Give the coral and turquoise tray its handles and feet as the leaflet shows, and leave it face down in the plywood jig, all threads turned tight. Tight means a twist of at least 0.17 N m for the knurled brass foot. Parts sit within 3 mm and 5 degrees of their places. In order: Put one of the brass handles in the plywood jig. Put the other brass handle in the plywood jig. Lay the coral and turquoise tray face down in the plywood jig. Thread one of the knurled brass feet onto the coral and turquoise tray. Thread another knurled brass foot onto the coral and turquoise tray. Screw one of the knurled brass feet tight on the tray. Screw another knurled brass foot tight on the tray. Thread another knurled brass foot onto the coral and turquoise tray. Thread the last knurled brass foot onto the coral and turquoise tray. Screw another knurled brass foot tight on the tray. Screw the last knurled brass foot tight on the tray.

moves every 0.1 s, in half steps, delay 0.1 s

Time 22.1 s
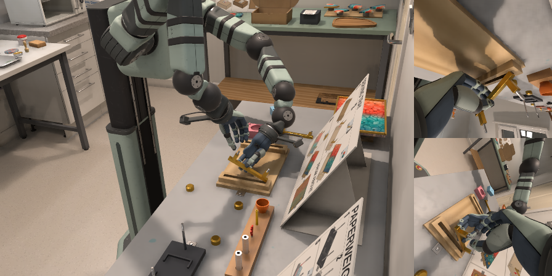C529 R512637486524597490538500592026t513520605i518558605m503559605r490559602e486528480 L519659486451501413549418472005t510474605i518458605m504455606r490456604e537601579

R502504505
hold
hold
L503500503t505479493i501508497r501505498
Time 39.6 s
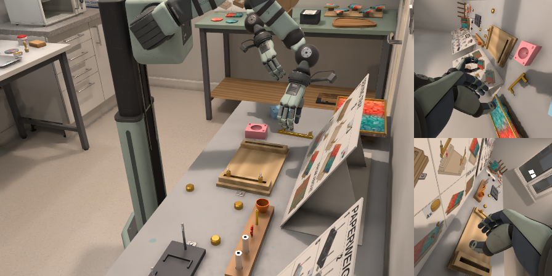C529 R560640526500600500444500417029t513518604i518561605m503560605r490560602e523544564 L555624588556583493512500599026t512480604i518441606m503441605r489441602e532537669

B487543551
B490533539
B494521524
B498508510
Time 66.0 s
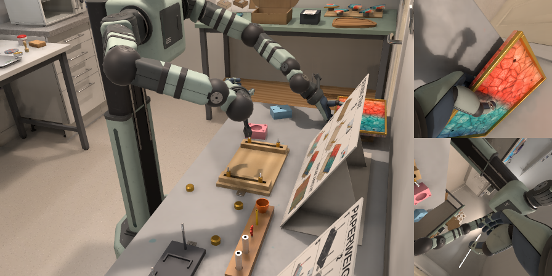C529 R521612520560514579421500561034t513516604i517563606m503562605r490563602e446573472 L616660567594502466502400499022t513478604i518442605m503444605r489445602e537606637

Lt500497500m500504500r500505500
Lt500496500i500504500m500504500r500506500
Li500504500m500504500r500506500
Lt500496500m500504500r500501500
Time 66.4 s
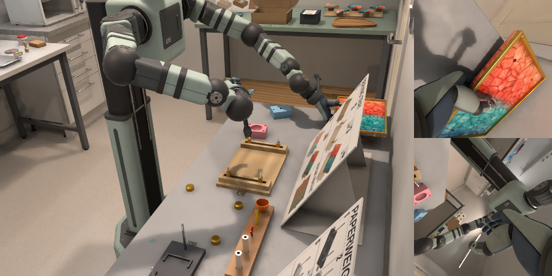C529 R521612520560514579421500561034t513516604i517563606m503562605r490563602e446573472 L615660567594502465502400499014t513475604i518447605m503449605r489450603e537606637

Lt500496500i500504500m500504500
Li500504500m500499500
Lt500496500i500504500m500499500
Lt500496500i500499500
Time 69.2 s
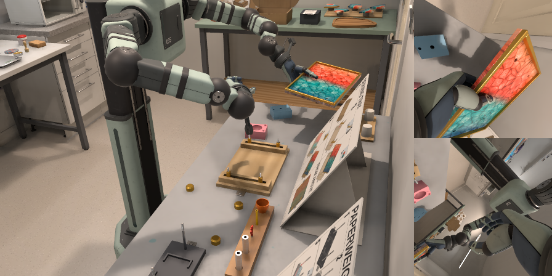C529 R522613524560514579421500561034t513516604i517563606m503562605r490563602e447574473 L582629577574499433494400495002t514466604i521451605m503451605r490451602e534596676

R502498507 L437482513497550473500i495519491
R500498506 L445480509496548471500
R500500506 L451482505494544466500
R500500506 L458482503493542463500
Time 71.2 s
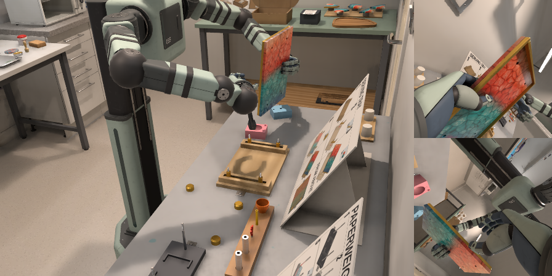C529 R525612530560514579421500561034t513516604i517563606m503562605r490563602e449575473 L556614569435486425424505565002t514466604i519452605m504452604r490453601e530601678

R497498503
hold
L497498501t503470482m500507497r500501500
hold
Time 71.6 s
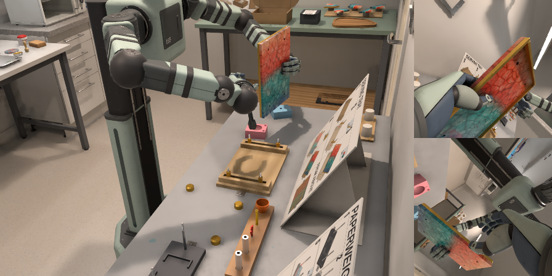C529 R525612530560514579421500561034t513516604i517563606m503562605r490563602e449575473 L556614569434487426425506566002t515466604i519452605m504452604r490453601e530601678

L499498497
R496498499
hold
hold
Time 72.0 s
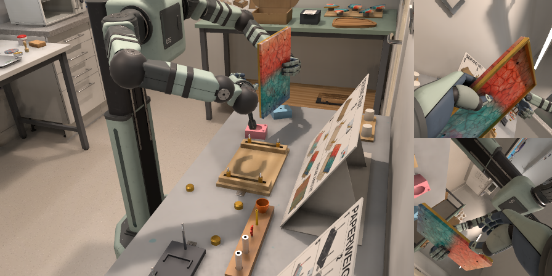C529 R525612529560514579421500561034t513516604i517563606m503562605r490563602e449575473 L556615569434486426425506566002t514466604i519451605m503452604r490452601e531602677

hold
Li497520490 B496499500
B485498499
R495498502 B470496499
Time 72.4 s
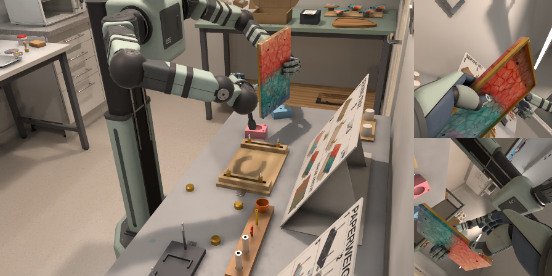C529 R524613529560514579421500561034t513516604i517563606m503562605r490563602e446575474 L555615569434486426425506565002t514466604i518451605m503452604r490452601e528601678

B456494499
Lt503471483i499519491m501507498 B448492499
B446492498
B450493498
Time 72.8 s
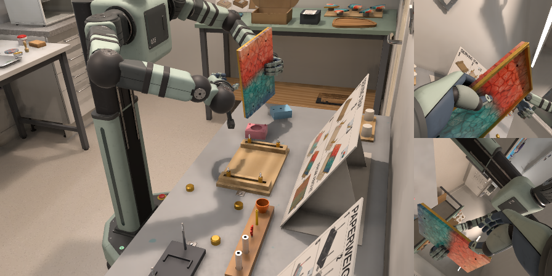C529 R503612535561514578421500561034t513516604i517563606m503562605r490563602e425575479 L534614574434487426425506566002t514466604i519451605m504452604r490452601e507601683

Li497520490r501503499 B460494499
B474496500
B489499500
hold
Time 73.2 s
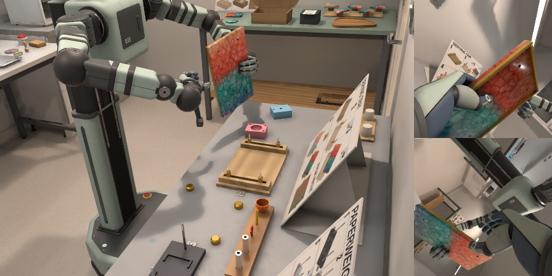C529 R488612538561514578421500561034t513516604i517563606m503562605r490563602e414576482 L519614577434487426425506566002t514466604i519451605m504451605r490452602e496602685

hold
hold
hold
hold
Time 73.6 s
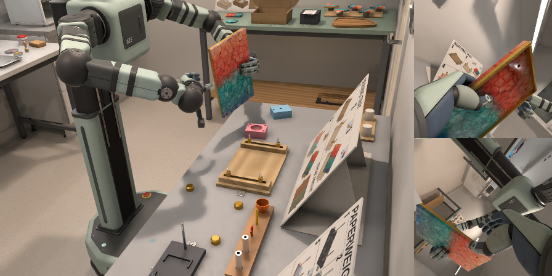C529 R490613538561514578421500561034t513516604i517563606m503562605r490563602e413575482 L521615577434486426425506566002t514466604i518451605m504451605r490452602e496601686

hold
hold
hold
R505518521510504491500
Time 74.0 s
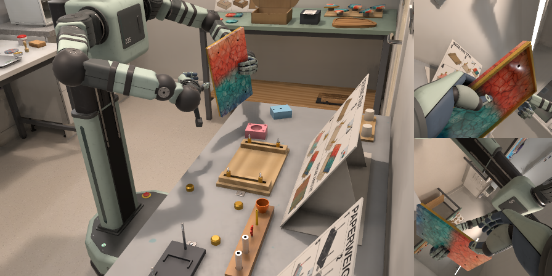C529 R489612538561514578421500561034t513516604i517563606m503562605r490563602e413575482 L520615577434487426425506566002t514466604i518451605m504451605r490452602e496602685

R510538542520510482500
R514546548522512481500
R516544549520512480500
R521538551520510482500
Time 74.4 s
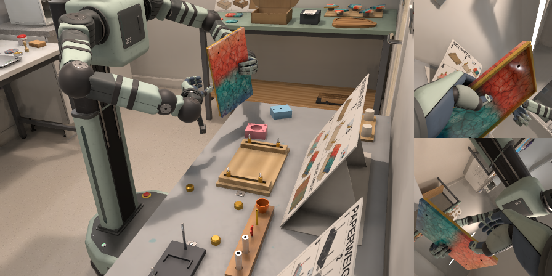C529 R492620546566496575425500566034t513516604i517563606m503562605r490563602e415589484 L520615577434487426425506566002t514466604i518451605m504451605r490452602e496601686

R529528554516508485500
R534512551510506491500
R534498545
R533490538 Lr500502500
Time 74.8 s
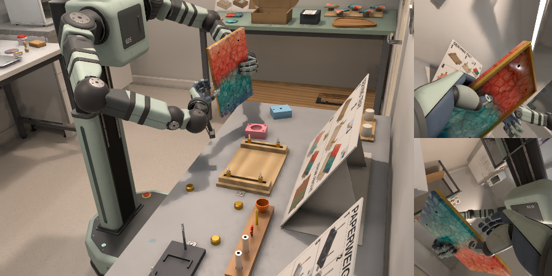C529 R500624557569483570429500570034t513516604i517563606m503562605r490563602e422598490 L520615577434486426425506566002t514466604i518451605m504451605r490452602e496601685

R530488533
R528490532
R525492529 Lr500504499
R514494518
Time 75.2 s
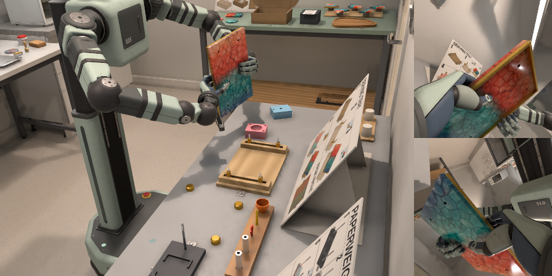C529 R507622564569483570429500570034t513516604i517563606m503562605r490563602e428599493 L520615577434486426425506566002t514466604i518451605m504451605r490451602e496602685

hold
hold
L496496500
hold
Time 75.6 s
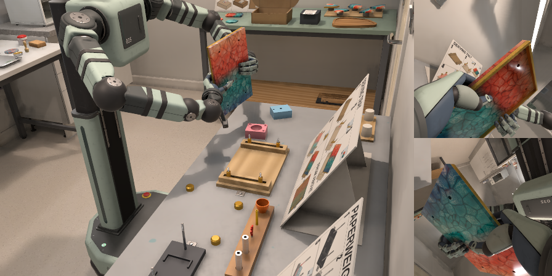C529 R508622565569483570429500570034t513516604i517563606m503562605r490563602e429599494 L520615577434486426425506566002t514466604i518451605m504451605r490452602e496601686

hold
Rt500504500i500495500m500496500r500497500
Rt500506500i500494500m500495500r500495500
Ri500494500m500495500
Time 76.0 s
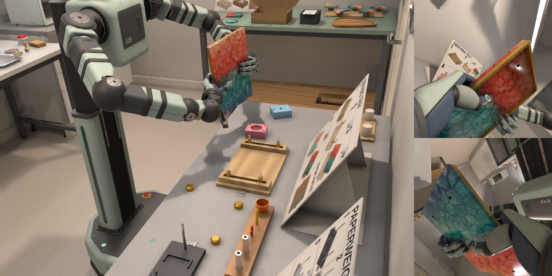C529 R508622565569483570429500570028t513519604i517559606m503560605r490561602e429599494 L520615577434486426425506566002t514466604i518451605m504451605r490452602e496601686

Rt500505500i500494500m500495500r500495500
Rt500504500i500494500m500495500r500495500
Rt500504500i500493500m500495500r500495500
Rt500504500i500493500m500495500r500495500
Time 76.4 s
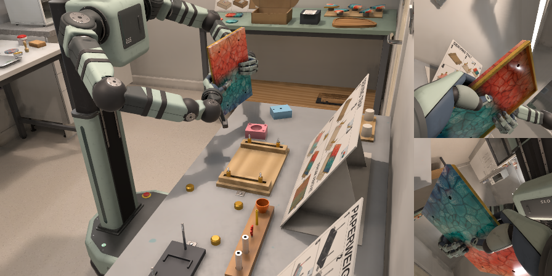C529 R508622565569483570429500570016t513524604i517552606m503554605r490555602e429599494 L520615577434486426425506566002t514466604i518451605m504451605r490452602e496601686

Rt500504500i500493500m500495500r500495500
Rt500504500i500493500m500495500r500495500
Rt500504500i500493499m500495500r500495500
Rt499501500i500496499m500495500r500495500
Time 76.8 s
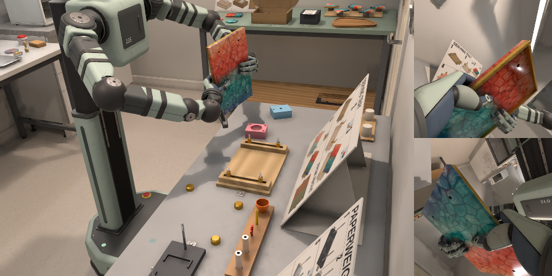C529 R508622565569483570429500570007t513528605i517546606m503548605r490549602e429599494 L520615577434486426425506566002t514466604i518451605m504451605r490452602e496601686

Rt499500500m500494500r500495500
Rt500508498i500494498m500498499r500494500
Rt502521492i499487495m501497497r500493500
Rt504532484i498481491m501494495
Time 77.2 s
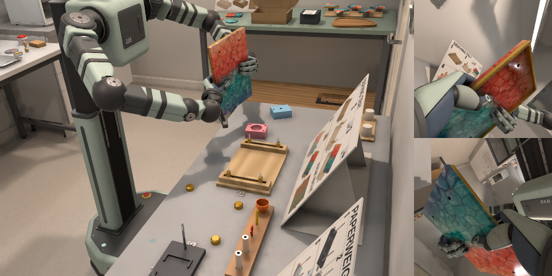C529 R508622565569483570429500570004t513528605i518544606m503545605r490544603e429599494 L520615577434486426425506566002t514466604i518451605m504451605r490452602e496601686

Rt504534482i498479490m501492495r501494497
Ri498479489r501492496
hold
Rt504532483i498478489r501493497
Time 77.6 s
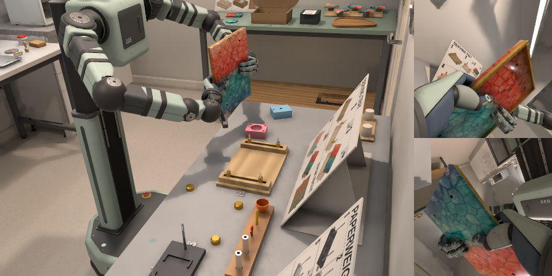C529 R508622565569483570429500570002t513529604i518544606m504544604r489543603e429599494 L520615577434486426425506566002t514466604i518451605m504452605r490453602e496601686

Ri498479489m499494497
hold
L497498501t501484493i499511495m500503498r500501500
Lt499500500i500501500m500501500r500499500
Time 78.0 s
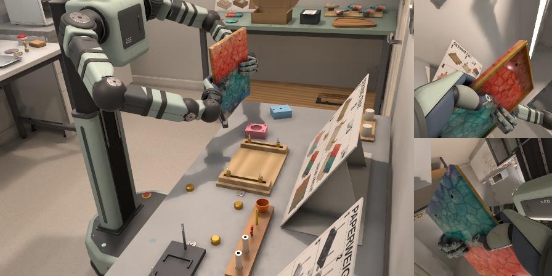C529 R508622565569483570429500570002t513529604i518544606m503544604r489542603e429599494 L520615577434486426425506566002t514466604i518451605m504452605r490453602e496601686

Lt500501500i500499500m500499500
L497498501500500500500r500499500
Lt500500499i500499500m500499500r500498500
Lm500498500r500498500
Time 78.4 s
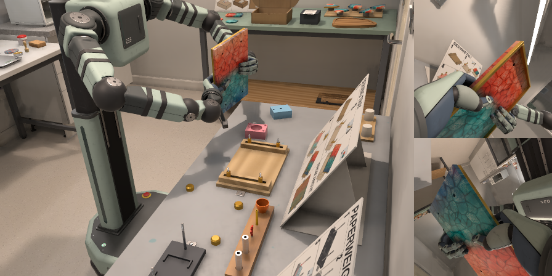C529 R508622565569483570429500570002t514529604i518544606m503543604r489541602e429599494 L520615577434486426425506566006t514468604i518448606m504450605r490452602e496601686

Lt500505500i500496500m500495500r500495500
Rt502532483i498478489m501495498r502494497 Lt500511500i500492499m500491500r500492500
Lt499513501i499487499m500489501r500492500
Lt499513500i499485498m500489500r500491500
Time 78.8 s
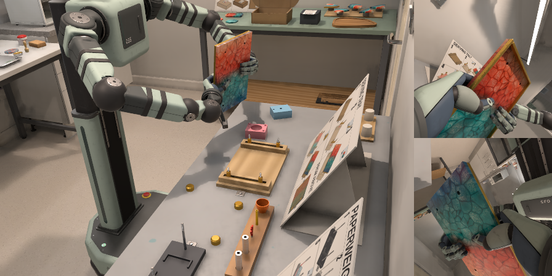C529 R508622565569483570429500570002t515530604i518545606m503544605r490541602e429599494 L520614577434486426425506566023t513477604i518440605m504442605r490444602e496601686

Li499490499m500494500r500491500
Rt500531483i498476488r500495497 Lt500505500i500499500
Li500504501
Lr500499500
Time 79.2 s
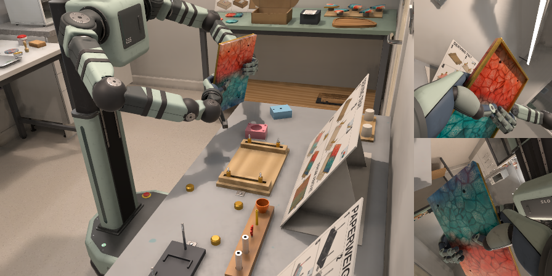C529 R508622565569483570429500570001t515530604i517545606m503543605r490540602e429599494 L520615577434486426425506566037t513485604i517433605m504436605r490436602e496601686

L507500511
L523504530
L537506544i500501500
L539506549
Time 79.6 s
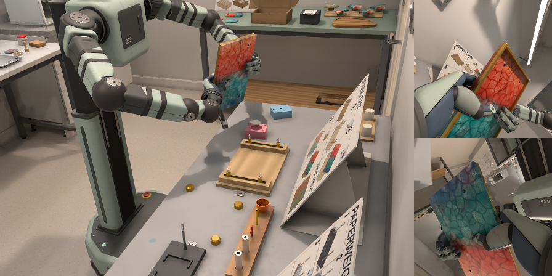C529 R508622565569483570429500570001t515530604i517545606m503543605r489540602e429599494 L525616582434486426425506566037t513485604i517436605m504436605r490436602e495601687

L539506549
Rt499531484 L540508547
R497496492493504497500 L533506532503500493500
R496494477481512495500 L519504505509498482500
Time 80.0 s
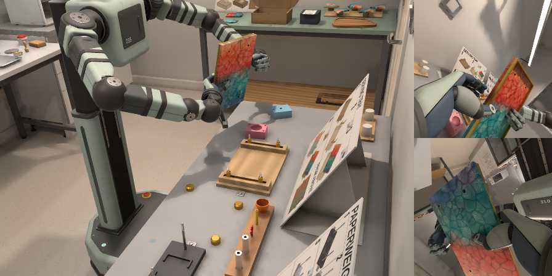C529 R508622565570485570430502571001t515530604i517545606m503543605r489540602e428598493 L534618592434488426425507566036t513485604i517436605m504436605r490436602e495600688

R496490466475518493500 L509502486512496473500
R493490463473520492500 L505502481513496471500
R492490465471520493500 L505502481515496471500
R496490466470518495500t498531484m501496498r501495497 L507502481515496471500
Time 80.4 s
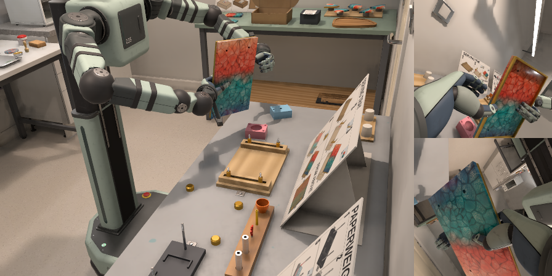C529 R508621557579495561441521578002t515530604i517545606m503543605r489540602e422588487 L537619588436509424425515565036t513485604i517436605m504436605r490436602e498595686

R498490467470518495500 L508502484512496473500
R496490466471520493500 L507502481512496473500
R494490466471520493500 L507502481515496471500
R496490466471520493500 L505502481515496471500
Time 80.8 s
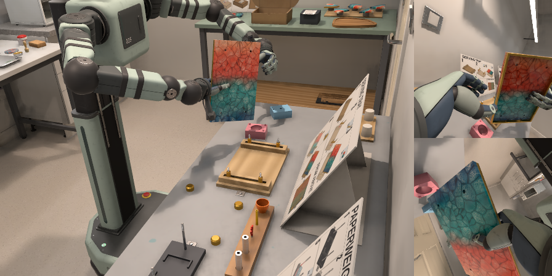C529 R508620549587504548454541579002t514530604i517545606m504544605r489540602e415580483 L539621584442530424428524565036t513485604i517436605m504436605r490436602e501589684

R495492468471520493500 L505504481513496471500
R495494468471518493500 L505504481512496473500
R498498467471518493500 L503506480512496473500e506490489
R498502467472520494500 L502508477515496471500
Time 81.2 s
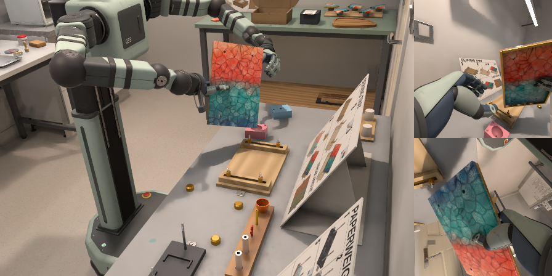C529 R508620541594509534468560573002t514530604i517545606m504544605r489541602e410575481 L541623580453549427432533566036t513485604i517436605m504436605r490436602e503585682

R495506468472520494500t497531483r502494497 L504510474515496471500
R495508468471520493500 L502510471512496473500
R497512469471520493500 L499514470512496473500
R497516469471520493500 L499516468513496471500
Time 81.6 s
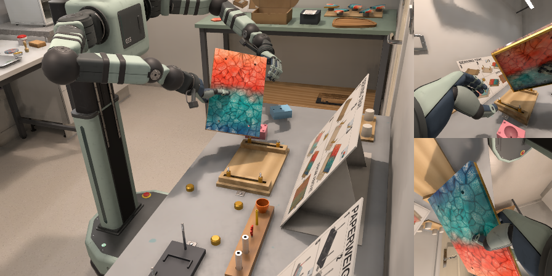C529 R507623533598511516481576562002t514530604i517545606m504544605r490541602e407573481 L543626574467565432437539567036t513485604i517436605m504436605r490436602e505583679

R497518469471520493500 L498518465513496471500
R497518469470520495500 L498520465514494473500
R497520469470518495500 L496520464514494473500
R497520469471518493500 L496520464513496471500
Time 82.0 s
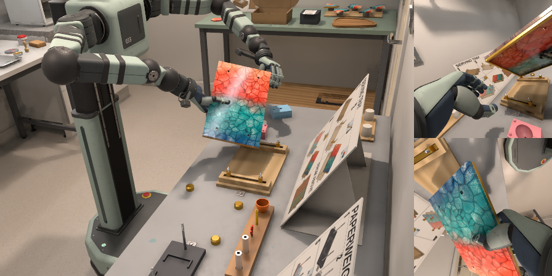C529 R507627525600508499493589545002t513530604i517545606m504544605r490541602e408574481 L543632566485577439444544570036t513485604i517436605m504436605r490436602e507582672

R497522469471520493500 L496520464513496471500
R497522469471520493500 L496522464512496473500
R497520469471520493500 L497522463512496473500
R497522469471520493500 L499522463515496471500
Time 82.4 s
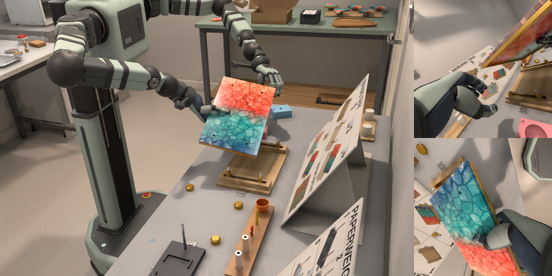C529 R507633517599502483502597524002t513530604i517545606m504544605r490541602e410577481 L544637558504584447452548573036t513485604i517436605m504436605r490436602e509582664

R499522470471520493500 L498520465515496471500e504510456
R497522469471520493500 L496522464512496473500
R499520470469520492500 L495518473510496478500
R498522467469520492500
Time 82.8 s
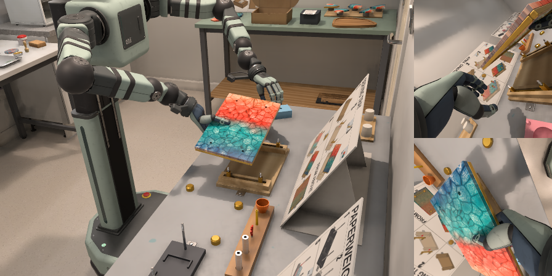C529 R507638509595492469509600501002t513530604i517545606m504544605r490541602e415582483 L544642550522587456459549577036t513485604i517436605m504436605r490436602e510584654

R496516477476514495500
R497504492 L499498504
R500496500499502497500
hold
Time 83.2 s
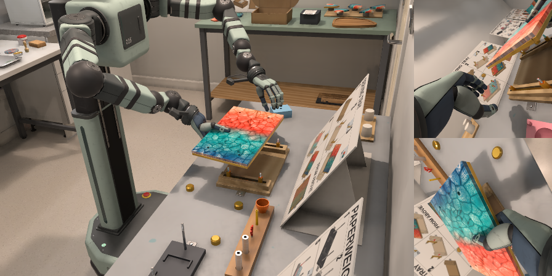C529 R507640505592487464510599490002t513530604i517545606m504544605r490541602e418584484 L545642550523587456459549577036t513485604i517436605m504436605r490436602e510584654

R499498504499500497500t498531484i498475487r501495497
hold
R499496502
hold
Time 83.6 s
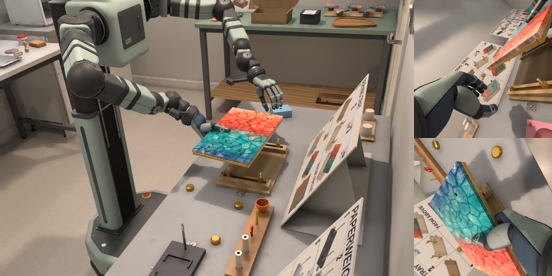C529 R507640506592486464510599490002t513529604i518544606m504544605r490541602e419584484 L545642550523587456459549577036t513485604i517436605m504436605r490436602e510584654

hold
Ri497477488m500496498r501495497
R497494503 L499496504
hold
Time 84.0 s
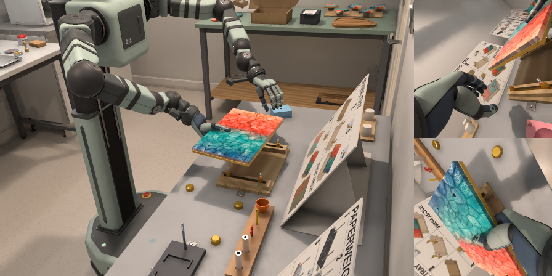C529 R507640506592486464511599490002t513529605i518544606m504544605r490542601e418584484 L545642550523587456459549577036t513485604i517436605m504436605r490436602e510584654

Rt499532483r500496498
L497498503
hold
R503500503
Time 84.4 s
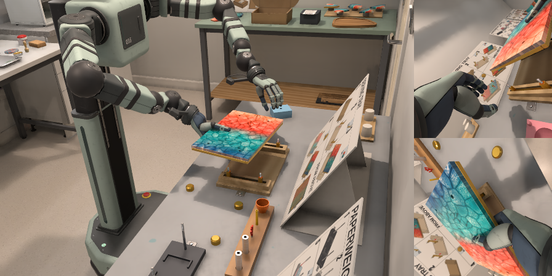C529 R507640506592486464511599490002t512529604i518544606m503544605r490543602e418584484 L544642550523587456459549577036t513485604i517436605m504436605r490436602e510584654

R524518509501492498500
R546538515499484497500
R548548514499484497500e536534522
R536548512499488497500t501532483r501494497e532534523
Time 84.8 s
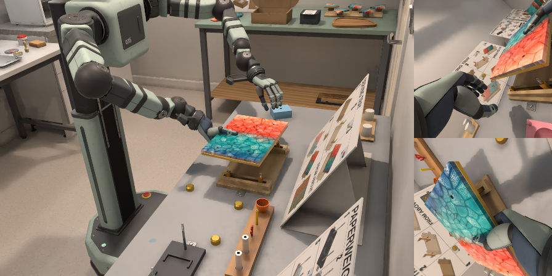C529 R515647508595486472512599490002t512529604i518544606m503544605r490543602e424588488 L545642550523587456459549577036t513485604i517436605m504436605r490436602e510584654

R517544506
R502534505501498498500
R497520503
hold
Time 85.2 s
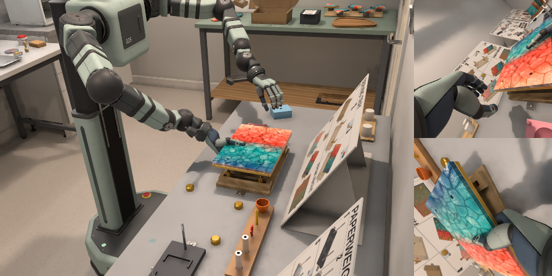C529 R518656509595485474513599491002t512529604i518544606m503544605r490543601e428593491 L544642550523587456459549577036t513485604i517436605m504436605r490436602e510583654

R497498501
hold
hold
R499502502503500499500
R499506502507500498500
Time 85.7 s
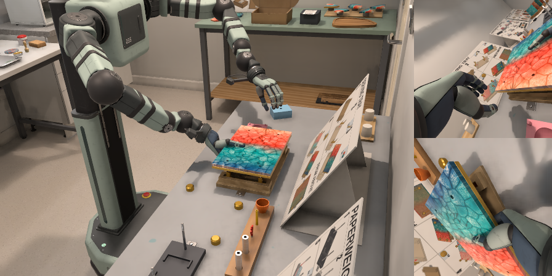C529 R518656509595485474513599492002t512529604i518544606m503544605r490543601e428593491 L544642550523587456459549577036t513485604i517436605m504436605r490436602e510583654

R497504501505500498500
R497500501t502532483m500496498r501495498
hold
hold
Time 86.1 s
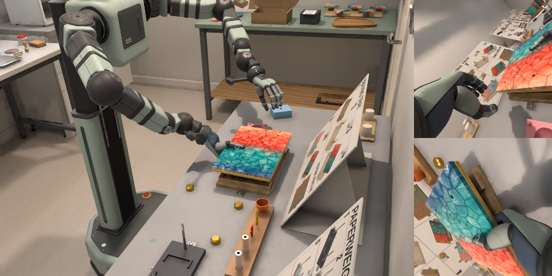C529 R518657509595486474513599494002t512529604i518544606m503544605r490543601e428594491 L544642550523587456459549577036t513485604i517436605m504436605r490436602e510583654

hold
R499500502501500498500
R499506502502500501500
R499508502503500503500
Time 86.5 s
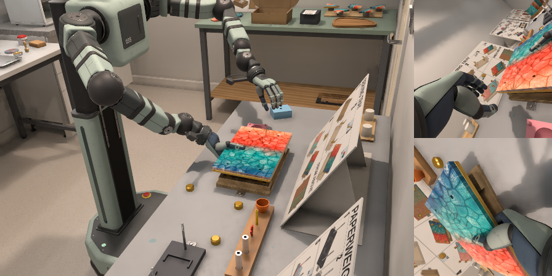C529 R518659509595486474513599495002t512529604i518544606m503544605r490543602e428594491 L544642550523587456459549577036t513485604i517436605m504436605r490436602e510583654

R497504501502500505500
R499500502
R501496503502500501500
hold
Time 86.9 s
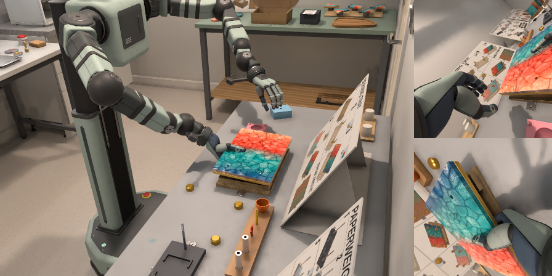C529 R518660509596490473510599497002t512529604i518544606m503544605r490543602e428594491 L544642550523587456459549577036t513485604i517436605m504436605r490436602e510583654

R499496504t503532483i497476487r500495498
R498496506
R496496505
R495498502
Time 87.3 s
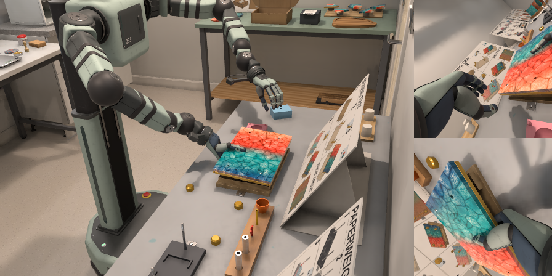C529 R518660509596490473510599497002t513529604i518544606m503544605r489543602e428594491 L544642550523587456459549577036t513485604i517436605m504436605r490436602e510583654

R494498500
R494496500
R496496499
R498496499
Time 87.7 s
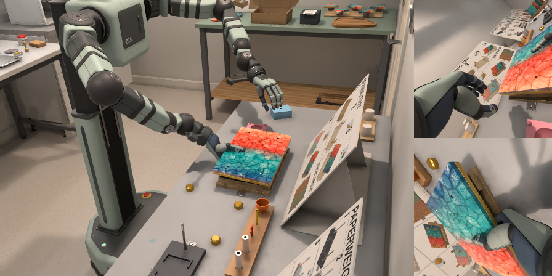C529 R518660508596490473510599497002t512529604i518544606m503544605r489543601e427594491 L545642550523587456459549577036t513485604i517436605m504436605r490436602e510583654

R500496500
hold
R503496503
R500496504
